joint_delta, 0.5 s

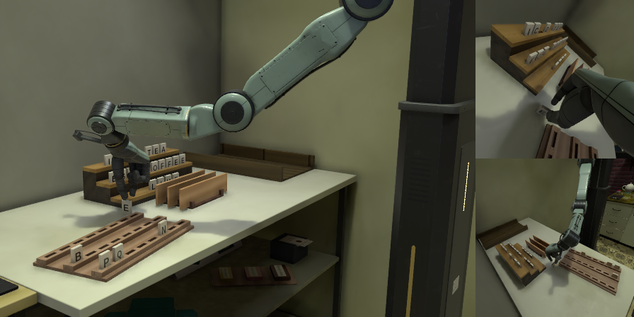R joints -30 42 49 -36 -103 104, 679 209 70, 0 0 -100, 20 -98 0, 6, tips 19 38 149, 21 75 150, 8 52 90, -14 49 80. Torso joints 647. Base. Camera -455 1198 477, 59 -78 -20, -80 -60 1

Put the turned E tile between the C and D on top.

R492539391482539546497t500503500i500496500m500500499r500500500
